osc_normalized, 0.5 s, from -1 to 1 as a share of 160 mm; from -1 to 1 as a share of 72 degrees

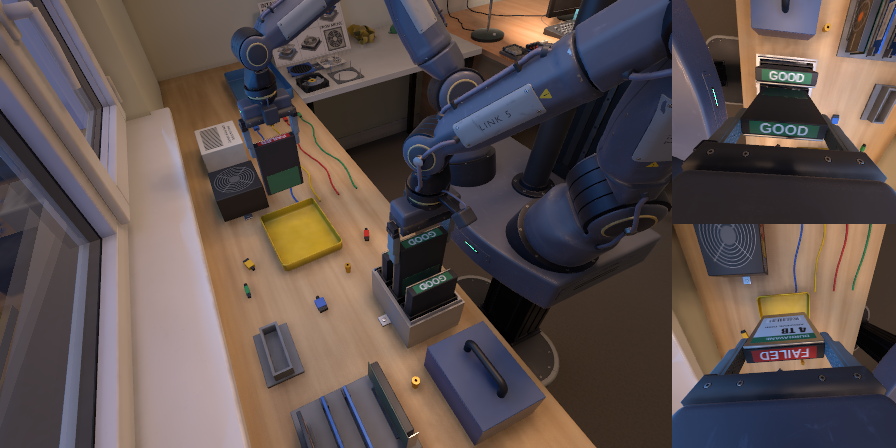R 474 -333 268, 0 0 -100, -100 -4 0, 101. L 315 65 215, 0 0 -100, 100 0 0, 101. Base. Camera 603 446 751, -22 -67 -71, -91 40 -9

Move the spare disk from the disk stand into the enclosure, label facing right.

[0.000, 0.000, 0.000, 0.000, 0.000, 0.000, -0.65, 0.000, -0.001, -0.406, 0.000, 0.000, 0.000, -0.65, 0.000, 0.000, 0.000]
